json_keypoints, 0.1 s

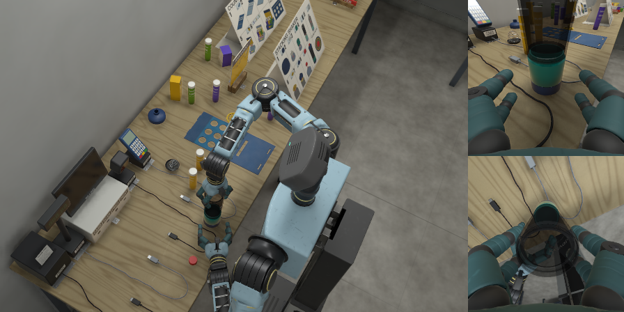R 344 -45 198, 0 0 -100, -48 -88 0, 59, tips 19 -36 130, 19 39 131, -19 37 131, -19 -33 131. L 309 6 57, 55 -79 -26, -82 -57 0, 86, tips 19 51 131, 19 -51 131, -19 -51 131, -19 51 131. Base. Camera -7 694 1737, 20 -51 -84, -88 -47 7
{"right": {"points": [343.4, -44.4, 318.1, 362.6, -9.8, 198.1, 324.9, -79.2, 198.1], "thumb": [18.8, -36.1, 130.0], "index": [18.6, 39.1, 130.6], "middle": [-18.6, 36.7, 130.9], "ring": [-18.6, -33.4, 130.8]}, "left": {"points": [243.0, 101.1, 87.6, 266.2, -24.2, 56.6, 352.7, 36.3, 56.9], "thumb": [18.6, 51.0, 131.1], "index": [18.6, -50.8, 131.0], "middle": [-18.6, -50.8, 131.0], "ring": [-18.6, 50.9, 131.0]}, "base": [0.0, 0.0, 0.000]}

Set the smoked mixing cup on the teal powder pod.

{"right": {"points": [343.9, -44.9, 309.8, 372.4, -30.2, 189.8, 315.6, -60.4, 189.8], "thumb": [17.8, -1.7, 119.9], "index": [21.6, -12.8, 106.8], "middle": [-15.6, -14.2, 107.9], "ring": [-15.6, 15.7, 106.8]}, "left": {"points": [243.6, 101.0, 87.5, 266.6, -24.4, 56.6, 353.5, 36.3, 56.7], "thumb": [18.6, 51.0, 130.4], "index": [18.6, -51.0, 130.8], "middle": [-18.6, -51.0, 130.8], "ring": [-18.6, 51.0, 130.8]}, "base": [0.0, -0.1, 0.000]}
